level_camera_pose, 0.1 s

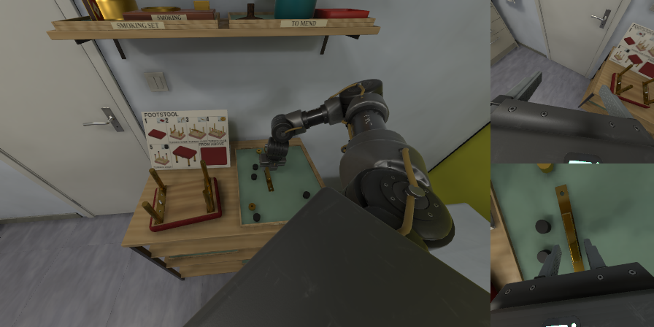R 117 599 544, -2 94 34, 100 0 9, 44. L -574 221 -19, -39 59 71, 90 9 42, 110. Base. Head -41 46. Camera 1486, 0 72 69, 100 0 0
R529650386498594534600500509044 L357555245461559571590509542110 B500500500 E500500

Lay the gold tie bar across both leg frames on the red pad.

R529656388497594534600500509044 L356555245
